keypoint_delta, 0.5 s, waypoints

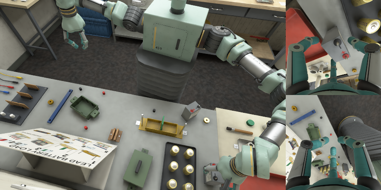R -292 478 631, 0 100 0, 93 0 38, 27, tips 0 -22 146, 19 11 147, -19 10 146. L 325 688 95, 1 100 0, -99 1 17, 84, tips 0 50 147, 43 -25 147, -44 -25 146. Base. Camera 776, 2 82 57, 100 -2 0

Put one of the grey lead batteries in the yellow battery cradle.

R499500500501501501502500499t500500500i500500499m500500500 L501507500507500498489501501t500495500i496502500m504502500
